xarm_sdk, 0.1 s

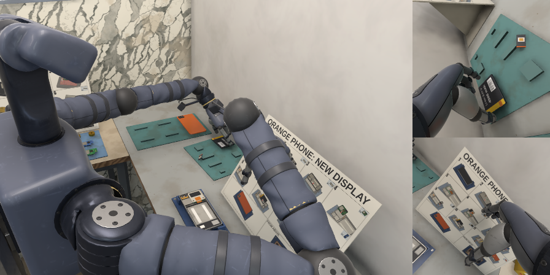R 476 -181 237, 0 0 -100, 100 0 0, 96, tips 15 -12 123, 21 106 124, 4 106 125, -13 107 122, -28 104 102. L 717 220 37, 34 -5 -94, 15 99 0, 58, tips 15 3 124, 15 -97 125, 6 -43 74, -9 -41 66, -21 -39 59. Base. Camera -48 -591 749, 54 65 -54, 78 -63 2
right.set_servo_cartesian([475.9, -180.8, 237.2, -179.9, 0.0, 90.0])
right.set_gripper_position(850)
right.move_thumb(14.9, -12.0, 123.1)
right.move_index(21.1, 105.6, 124.2)
right.move_middle(3.9, 106.3, 125.3)
right.move_ring(-12.6, 106.7, 121.6)
right.move_little(-28.2, 104.4, 102.2)
left.set_servo_cartesian([717.2, 220.5, 37.2, -179.9, 20.1, 171.5])
left.set_gripper_position(516)
left.move_thumb(14.8, 3.5, 124.3)
left.move_index(14.9, -96.5, 125.4)
left.move_middle(6.5, -43.2, 73.9)
left.move_ring(-9.5, -40.8, 66.2)
left.move_little(-21.0, -39.2, 59.3)
base.move(0.0, 0.0, 0.0)

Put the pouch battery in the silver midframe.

right.set_servo_cartesian([475.8, -180.9, 237.2, -180.0, 0.0, 90.0])
left.set_servo_cartesian([716.4, 220.3, 26.0, -179.9, 20.1, 171.5])
left.set_gripper_position(515)
left.move_thumb(15.4, 3.2, 124.5)
left.move_index(15.1, -96.4, 126.0)
left.move_middle(6.5, -43.2, 74.0)
left.move_ring(-9.5, -40.8, 66.3)
left.move_little(-21.6, -39.6, 58.9)
base.move(0.1, 0.0, 0.0)
